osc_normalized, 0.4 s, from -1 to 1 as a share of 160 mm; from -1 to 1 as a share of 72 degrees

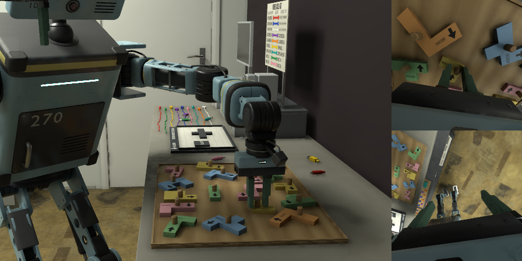R 411 -232 414, 0 0 -100, 0 -100 0, 110. L 678 204 34, 0 0 -100, -58 -82 0, 25. Base. Camera 1261 -547 444, -71 66 -24, 68 73 0

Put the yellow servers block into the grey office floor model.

[0.000, 0.000, 0.000, 0.000, 0.000, 0.000, -1.00, 0.000, 0.000, 0.000, 0.000, 0.000, 0.000, 1.00, 0.000, 0.000, 0.000]
